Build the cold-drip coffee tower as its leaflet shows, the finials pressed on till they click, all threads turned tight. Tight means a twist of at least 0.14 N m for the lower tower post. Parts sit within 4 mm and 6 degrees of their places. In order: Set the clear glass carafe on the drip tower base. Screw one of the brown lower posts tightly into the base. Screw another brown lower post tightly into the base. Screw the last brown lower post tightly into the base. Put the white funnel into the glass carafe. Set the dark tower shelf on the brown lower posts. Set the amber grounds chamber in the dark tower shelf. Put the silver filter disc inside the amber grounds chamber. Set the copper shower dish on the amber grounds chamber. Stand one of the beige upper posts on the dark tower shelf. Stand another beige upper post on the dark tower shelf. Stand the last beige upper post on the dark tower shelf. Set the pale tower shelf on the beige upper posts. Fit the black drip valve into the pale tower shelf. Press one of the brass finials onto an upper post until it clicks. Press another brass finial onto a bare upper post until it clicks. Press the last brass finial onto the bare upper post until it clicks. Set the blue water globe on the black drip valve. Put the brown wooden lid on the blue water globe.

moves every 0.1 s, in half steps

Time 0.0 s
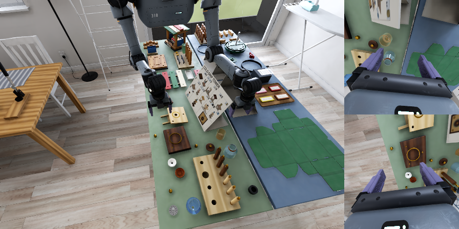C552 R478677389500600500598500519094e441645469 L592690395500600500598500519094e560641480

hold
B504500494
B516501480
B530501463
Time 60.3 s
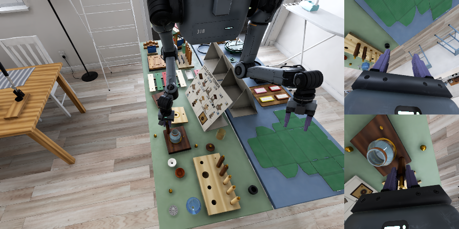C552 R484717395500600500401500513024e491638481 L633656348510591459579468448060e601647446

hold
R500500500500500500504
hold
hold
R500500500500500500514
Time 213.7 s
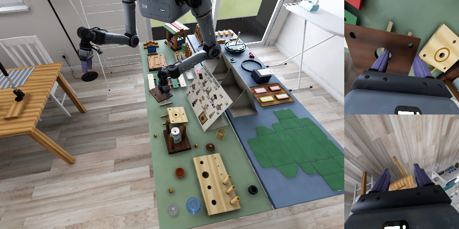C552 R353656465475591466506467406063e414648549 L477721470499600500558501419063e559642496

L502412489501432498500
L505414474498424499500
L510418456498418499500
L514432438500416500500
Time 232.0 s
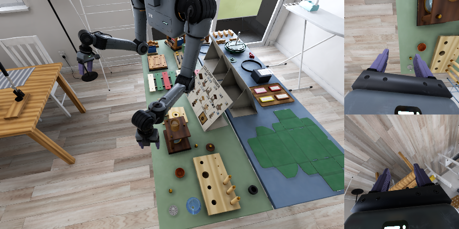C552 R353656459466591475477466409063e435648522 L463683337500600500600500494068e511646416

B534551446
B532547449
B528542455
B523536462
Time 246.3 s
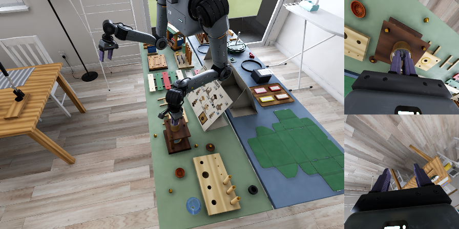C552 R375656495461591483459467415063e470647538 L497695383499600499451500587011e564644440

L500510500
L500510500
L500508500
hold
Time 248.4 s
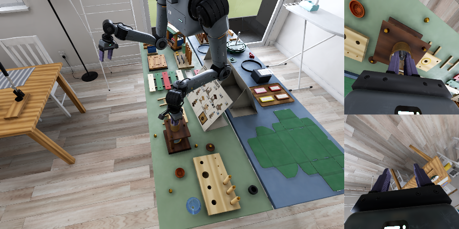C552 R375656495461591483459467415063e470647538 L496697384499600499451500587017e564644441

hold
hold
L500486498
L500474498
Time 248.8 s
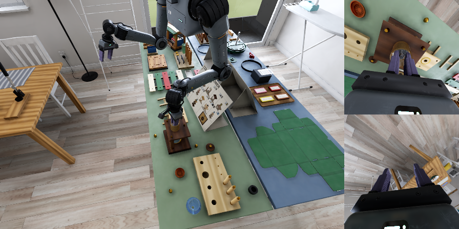C552 R375656495461591483459467415063e470647538 L496695383499600499451500587017e564644440

L500468498
L500470500
L500482500
hold
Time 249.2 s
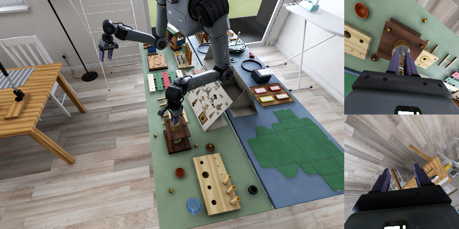C552 R375656495461591483459467415063e470647538 L497690383499600499451500587017e567643436

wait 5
L500502500
hold
hold
hold
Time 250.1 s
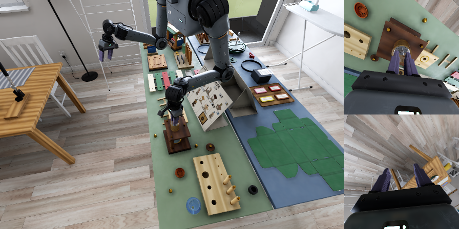C552 R375656495461591483459467415063e470647538 L497690383499600499451500587017e567644436

L502488494502506500540
L503474484502512498540
L504466470502524494540
L507468454503536490540
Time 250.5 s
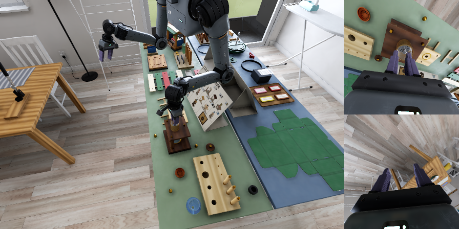C552 R375656495461591483459467415063e470647538 L497685380501600501460500592029e565644432

L509488438503550486540
L512512425503560482531
L513542417503566480500
L513564411499572480500
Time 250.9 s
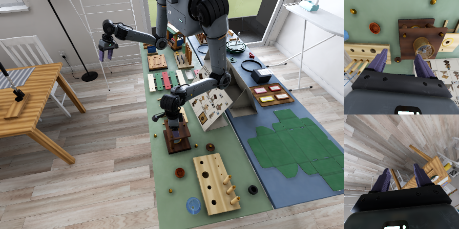C552 R375656495461591483459467415063e470647538 L500688364515599500503500600074e559646422

L513578407495572482500
L511586404491572481500
L509590404489572481500
L509590408487570485500
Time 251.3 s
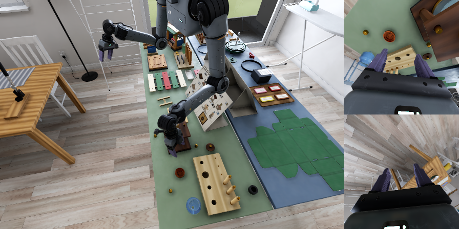C552 R375656495461591483459467415063e470647538 L502706343525595484556499583074e555645412

L506588420487562489500
L504588434488550491500
L501586452490538495500
L500578468492526500500e488492471
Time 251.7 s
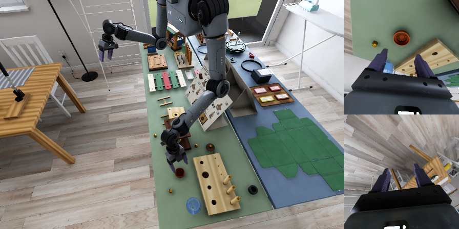C552 R375656495461591483459467415063e470647538 L503726327523591467583499555074e553643403

L501558484496514500500
L498536494498506502500
L498518500
hold
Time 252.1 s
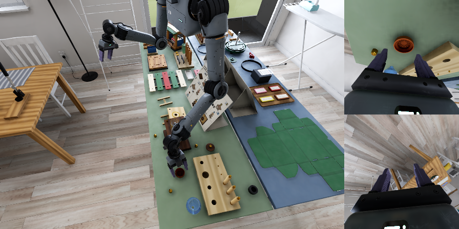C552 R375656495461591483459467415063e470647538 L503735325520591464587500549074e550642400

L500500500
hold
hold
L502506502
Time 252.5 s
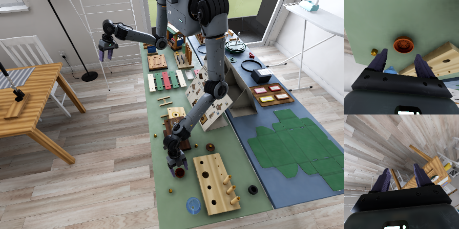C552 R375656495461591483459467415063e470647538 L504735325520591463587501549074e550642400

L502516504500500498500
L500528504
L500534502
L502530502
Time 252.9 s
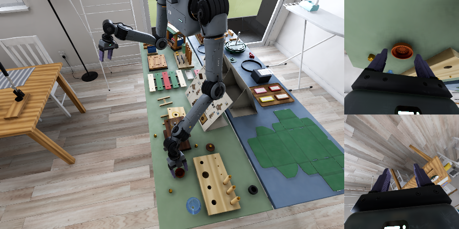C552 R375656495461591483459467415063e470647538 L504741326521591464587500549074e547642400

L500520500
hold
hold
hold
hold
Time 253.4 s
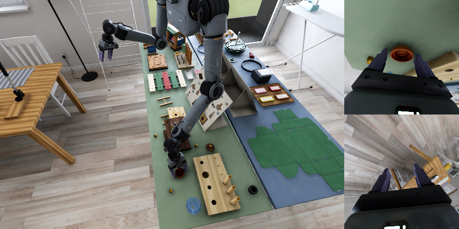C552 R375656495461591483459467415063e470647538 L504743326521591463587500549074e545642399

L500502500500500500460
L500502500500500500460
L500500500500500500460
hold
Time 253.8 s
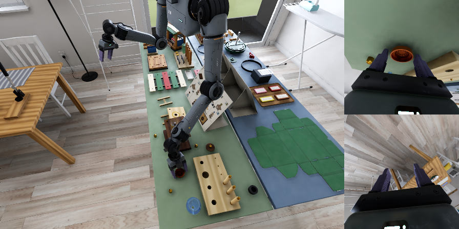C552 R375656495461591483459467415063e470647538 L504743326521591463587500549063e545642399

L500500500500500500460
L500500500500500500460
L500500500500500500490
L500500500500500500490
L500500500500500500490
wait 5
L500486500
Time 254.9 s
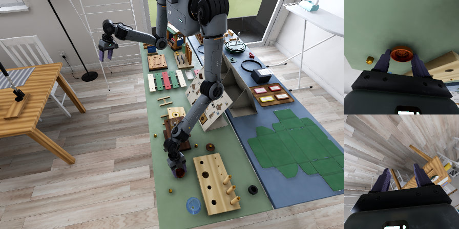C552 R375656495461591483459467415063e470647538 L504743326521591464587500549057e545642399

L500468500
L500446500
L500424500
L502412500
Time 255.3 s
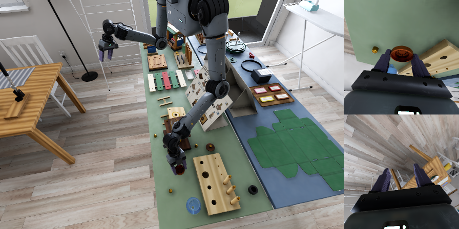C552 R375656495461591483459467415063e470647538 L504729326521591463587500549057e552642401

L502408498
L500408498
L500408500
L502410500
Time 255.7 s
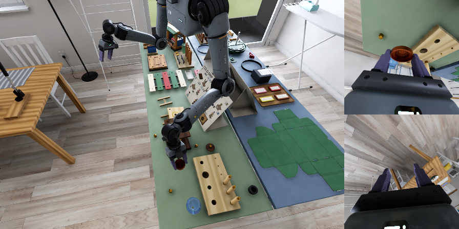C552 R375656495461591483459467415063e470647538 L504708326521591463587500549057e560641404

L502418500
L500438500
L500462500
L500482498
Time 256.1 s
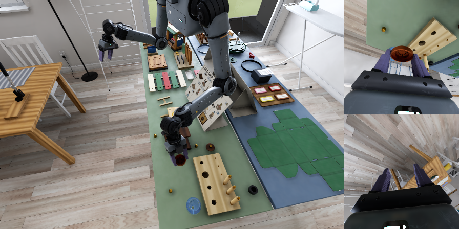C552 R375656495461591483459467415063e470647538 L504696326521591464587500549057e562641405

hold
hold
hold
B498503502
B493510508
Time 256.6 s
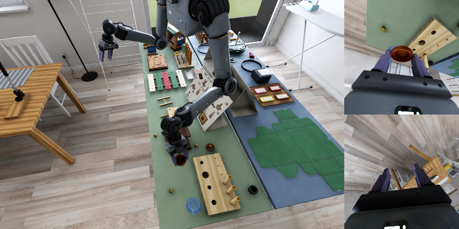C552 R376656494461591483459467415063e470647537 L505696326521591464587500550057e562641404

B486521515
B478531523
B472539529
B468545534
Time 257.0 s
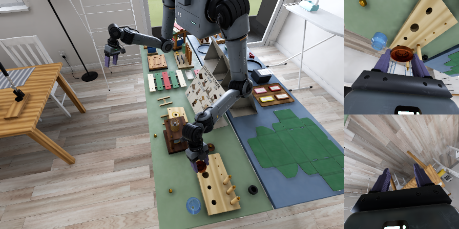C552 R392656474463591480466467412063e481647526 L534696316524591465583500556057e581641400

B465549536
B464549537
L500500502 B465548536
B469544533
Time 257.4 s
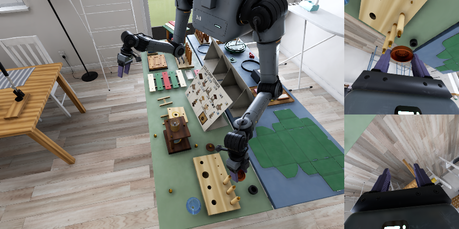C552 R419656448466591476476467409063e501647510 L578696307528591468576500565057e615641396

B474537528
B479529523
B486520516
B493510507
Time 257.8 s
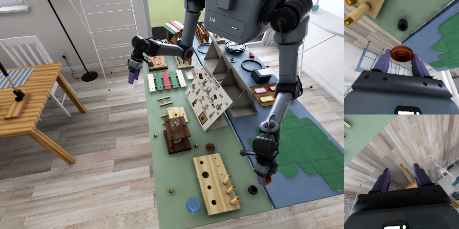C552 R435656435467591474481467408063e514647500 L603696304530591470572500570057e637641395

hold
hold
hold
hold
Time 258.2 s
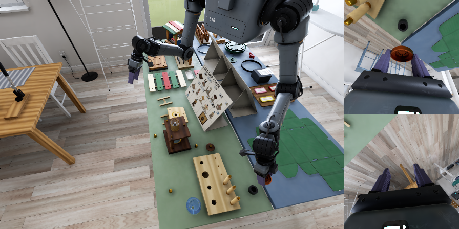C552 R434656435467591474481467408063e515647500 L602696304530591470572500570057e637641395

hold
hold
L491484508500504500500
L478468516500510500500
L457450528500520500500
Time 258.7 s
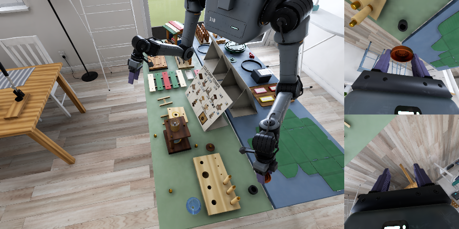C552 R434656435467591474481467408063e515647500 L599693306528591469574500567057e638641396

L440440542500528500500
L423454555500534500500
L410474563500542500500
L404488568501550498500
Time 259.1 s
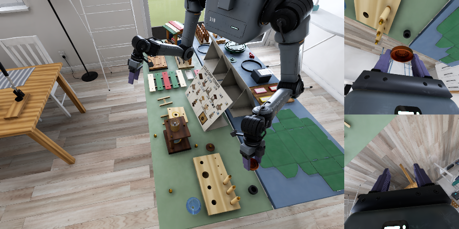C552 R434656435467591474481467408063e515647500 L583683318519590462589500545057e641640397

L403496567502554501500
L400500569502558501500
L399502570500562500500
L400500569500564500500
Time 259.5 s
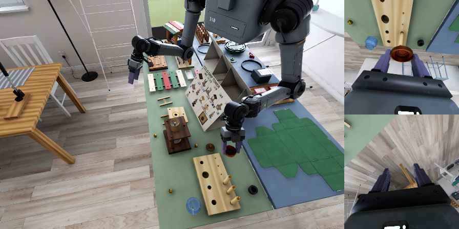C552 R434656435467591474481467408063e515647500 L561682333502590457600499502057e641640396

L400500569501566503500
L399500572501568503500
L400500575500568500500
L401500573500566500500
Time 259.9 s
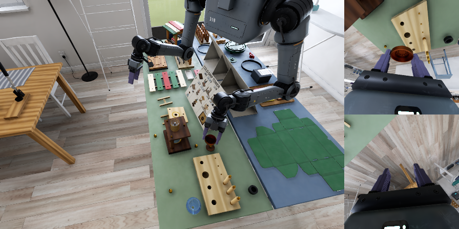C552 R435656435467591474481467408063e515647500 L539682349481591462588499453057e635643397

L401502573502564501500
L402502575502560501500
L404500576500556500500
L404498574500550500500e428512508
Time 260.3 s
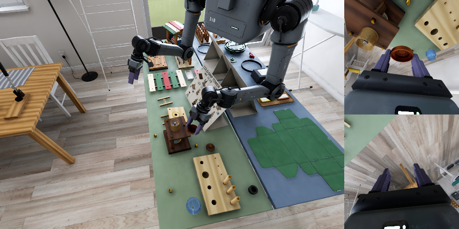C552 R434656435467591474481467408063e515647500 L517682366466591475557499418057e621647402

L407498573502544501500e424508507
L420500565502538501500e432504508
L435500552502532501500e445504507
L455500536500522500500e463502505
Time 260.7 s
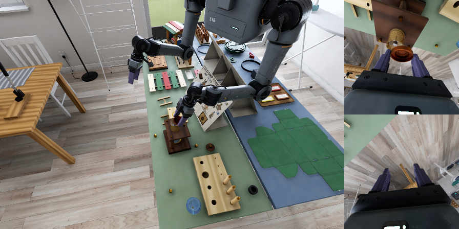C552 R434656435467591474481467408063e515647500 L499682380460591487530499405057e606648403

L472502520500512500500
L488512511
L497518503
L503514499
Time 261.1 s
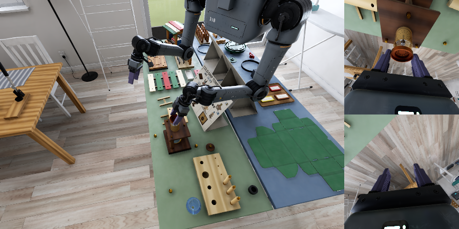C552 R434656435467591474481467408063e515647500 L495685383460591489525499403057e603648401

hold
hold
L501498498500502500500
hold
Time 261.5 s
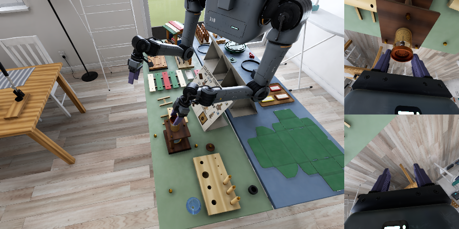C552 R434656435467591474481467408063e515647500 L496685383459591489524499403057e604648401

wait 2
L500500500
hold
L497500501
hold
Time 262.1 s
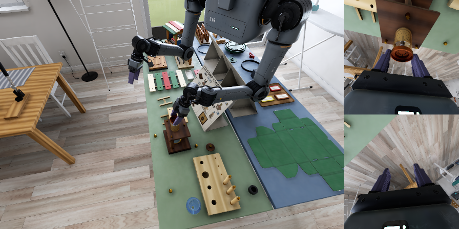C552 R434656435467591474481467408063e515647500 L495685383459591489524499403057e604648401

hold
hold
L500502500
L500506500
L501510498
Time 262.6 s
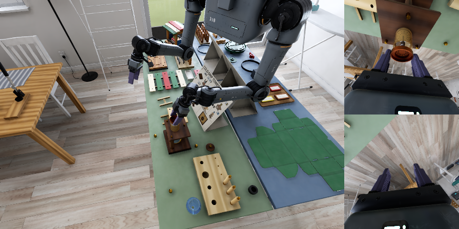C552 R434656435467591474481467408063e515647500 L495686383460591489524499403057e604647401

L501512498
L500510500501500503500
L500510500
L500512500
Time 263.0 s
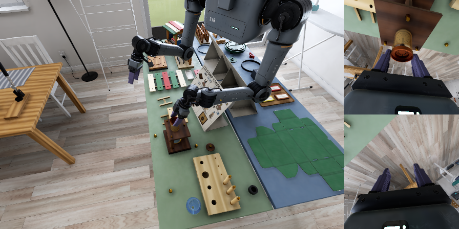C552 R434656435467591474481467408063e515647500 L495689383459591490524500403057e605647399

L500510500
L500510500
L500512500
L500508500
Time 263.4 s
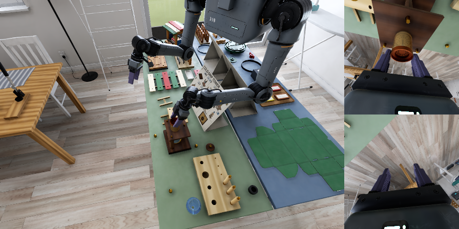C552 R434656435467591474481467408063e515647500 L495691383459590490524500403057e606647397

hold
hold
R500498500 L500500500
hold
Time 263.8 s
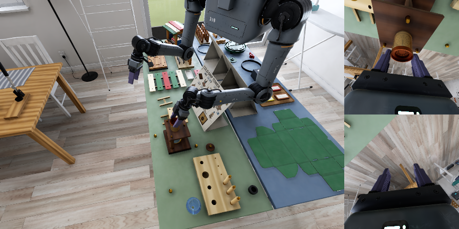C552 R434656435467591474481467408063e515647500 L495691383459590490524500403057e606647397

R500498500
hold
L500500500500500500513
hold
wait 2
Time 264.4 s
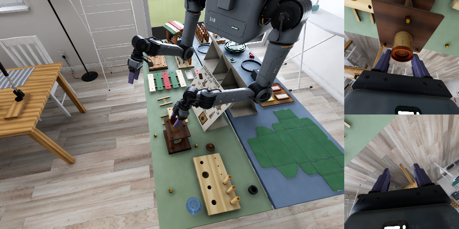C552 R434655435467591474481467408063e515647500 L495691383459590490524500403064e606647397

hold
hold
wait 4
L502496501
hold
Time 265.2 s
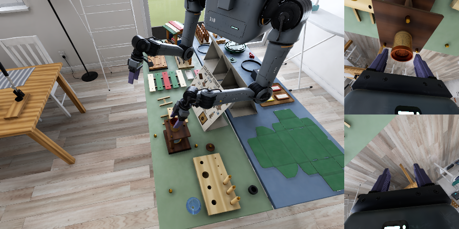C552 R434655435467591474481467408063e515647500 L495690383459590490524500403070e606647397

hold
L500500500
hold
L500498500
L500490500
L500480500500498500500
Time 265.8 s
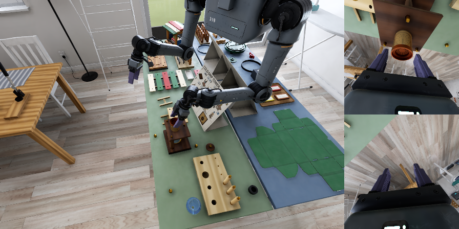C552 R434655435467591474481467408063e515647500 L495689383459590490524500403070e605647398

L507462492500492500500
L518444478500486500500
L537456457500472500500
L556476438501458498500
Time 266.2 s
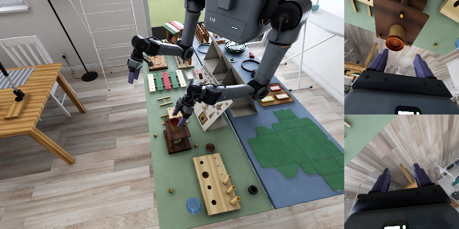C552 R434655435467591474481467408063e515647500 L501679376461590483540500408070e606648404

L572490420499444497500
L579498412498432499500
L585500408500426500500
L586500408500422500500
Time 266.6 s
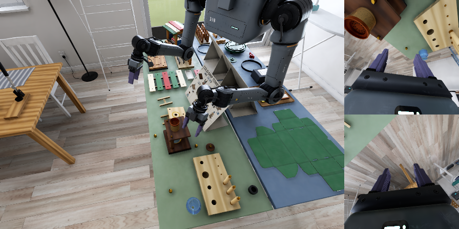C552 R435655435467591474481467408063e515647500 L520679356475591466581500441070e618646395

L586500408500420500500
L586498408498420499500
L587500413498422499500
L587500413500422500500
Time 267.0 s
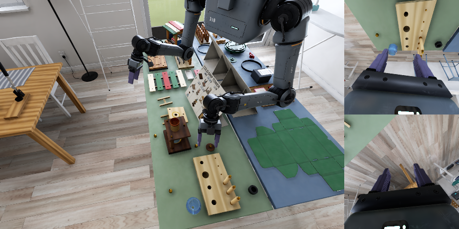C552 R434655435467591474481467408063e515647500 L539679336499591457600500499070e625642386

L589502413500422500500
L588506417501422498500e496492480
L583522420501430498500e492494485
L574546427498442499500e494496487
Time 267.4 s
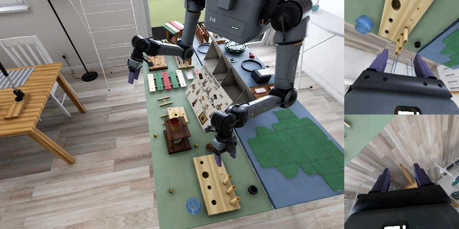C552 R434655435467591474481467408063e515647500 L558682318522591464585500553070e625640382

L561568442498456499500e493498489
L543580459500468500500
L523566476500482500500
L509546492
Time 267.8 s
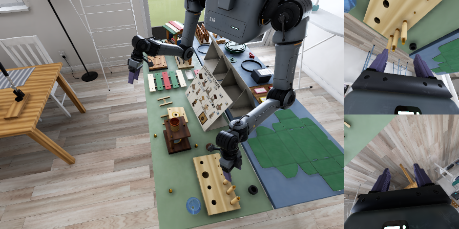C552 R434655435467591474481467408063e515647500 L566696310530591470572500570070e622640381

L500524500
L499510502
L498502499500500500500
L500500500
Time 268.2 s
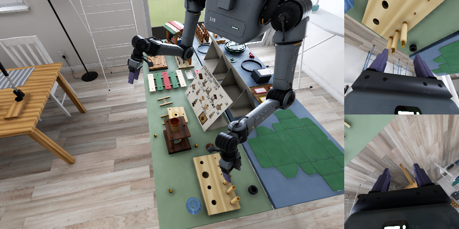C552 R434655435467591474481467408063e515647500 L566699310530591470572500570070e622640381

L500500500500500500468
L500506500
L500512500
L499522502
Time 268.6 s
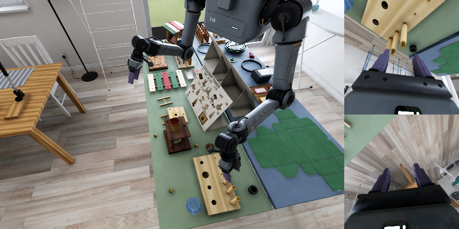C552 R434655435467591474481467408063e515647500 L566701310530591470572500570056e622640381

L499536502
L500544500
L500546500
L500544500
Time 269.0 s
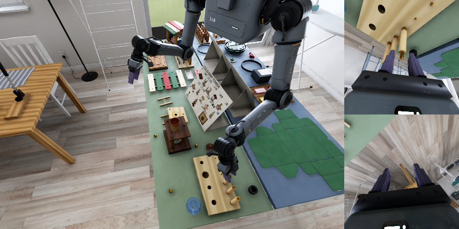C552 R434655435467591474481467408063e515647500 L567711310530591470571500570038e620641381

L500542500
L497532501
L499520502
L500510500
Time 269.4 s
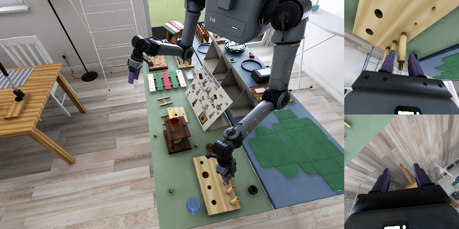C552 R434655435467591474481467408063e515647500 L566717310530591470572500570038e618641381

hold
hold
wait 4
L501502498
hold
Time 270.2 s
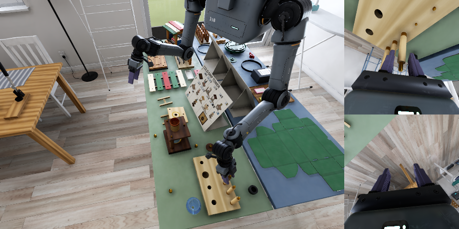C552 R434655435467591474481467408063e515647500 L566717310530591470572500570038e617641381

hold
L500500500500500500462
hold
hold
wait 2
